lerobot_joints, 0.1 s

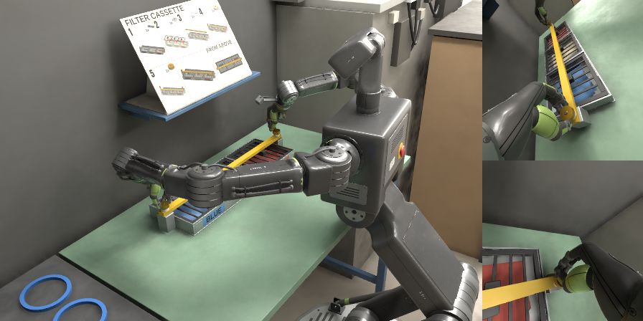R joints 90 61 -92 118 52 -94 100, 484 -315 99, 2 0 -100, 72 -69 1, 0, tips 27 51 118, 23 57 124, 6 63 125, -10 43 56, -22 42 51. L joints 94 48 -99 60 132 -78 -81, 553 303 96, 0 1 -100, -6 100 1, 21, tips 16 -29 124, 24 -68 125, 6 -62 124, -10 -43 56, -22 -42 51. Torso joints 364. Base. Camera -328 1231 915, 47 -74 -48, -86 -51 -5
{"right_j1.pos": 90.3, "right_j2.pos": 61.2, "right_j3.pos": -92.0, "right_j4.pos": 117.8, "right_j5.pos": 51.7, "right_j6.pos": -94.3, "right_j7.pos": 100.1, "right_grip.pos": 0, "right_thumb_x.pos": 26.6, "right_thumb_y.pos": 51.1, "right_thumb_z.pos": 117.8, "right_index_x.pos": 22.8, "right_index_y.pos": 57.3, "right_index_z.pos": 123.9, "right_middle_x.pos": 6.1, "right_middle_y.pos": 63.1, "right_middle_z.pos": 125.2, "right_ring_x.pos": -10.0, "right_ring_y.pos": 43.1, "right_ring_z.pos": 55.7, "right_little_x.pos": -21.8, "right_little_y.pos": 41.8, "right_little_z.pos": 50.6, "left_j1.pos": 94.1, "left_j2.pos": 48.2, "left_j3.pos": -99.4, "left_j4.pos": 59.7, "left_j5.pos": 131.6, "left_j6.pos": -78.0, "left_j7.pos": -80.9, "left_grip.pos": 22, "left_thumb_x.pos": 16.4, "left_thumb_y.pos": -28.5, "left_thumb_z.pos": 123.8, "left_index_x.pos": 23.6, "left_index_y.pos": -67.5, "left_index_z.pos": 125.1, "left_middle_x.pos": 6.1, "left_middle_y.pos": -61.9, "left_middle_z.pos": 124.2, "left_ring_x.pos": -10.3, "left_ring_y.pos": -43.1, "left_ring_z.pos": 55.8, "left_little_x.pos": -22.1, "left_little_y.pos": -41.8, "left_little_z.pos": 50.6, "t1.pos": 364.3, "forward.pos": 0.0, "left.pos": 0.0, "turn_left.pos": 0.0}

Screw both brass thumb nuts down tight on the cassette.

{"right_j1.pos": 90.3, "right_j2.pos": 61.5, "right_j3.pos": -92.1, "right_j4.pos": 118.6, "right_j5.pos": 52.2, "right_j6.pos": -94.7, "right_j7.pos": 100.0, "right_grip.pos": 6, "right_thumb_x.pos": 16.6, "right_thumb_y.pos": 37.6, "right_thumb_z.pos": 122.8, "right_index_x.pos": 23.3, "right_index_y.pos": 58.9, "right_index_z.pos": 124.5, "right_middle_x.pos": 6.1, "right_middle_y.pos": 59.6, "right_middle_z.pos": 124.2, "right_ring_x.pos": -10.2, "right_ring_y.pos": 43.4, "right_ring_z.pos": 55.6, "right_little_x.pos": -21.3, "right_little_y.pos": 41.4, "right_little_z.pos": 50.9, "left_j1.pos": 94.2, "left_j2.pos": 48.3, "left_j3.pos": -99.4, "left_j4.pos": 60.0, "left_j5.pos": 131.6, "left_j6.pos": -78.4, "left_j7.pos": -81.3, "left_grip.pos": 6, "left_thumb_x.pos": 12.9, "left_thumb_y.pos": -58.5, "left_thumb_z.pos": 111.3, "left_index_x.pos": 21.4, "left_index_y.pos": -49.2, "left_index_z.pos": 119.0, "left_middle_x.pos": 6.1, "left_middle_y.pos": -53.9, "left_middle_z.pos": 119.7, "left_ring_x.pos": -10.7, "left_ring_y.pos": -42.6, "left_ring_z.pos": 55.5, "left_little_x.pos": -21.5, "left_little_y.pos": -41.3, "left_little_z.pos": 50.9, "t1.pos": 364.3, "forward.pos": 0.2, "left.pos": 0.0, "turn_left.pos": 0.0}
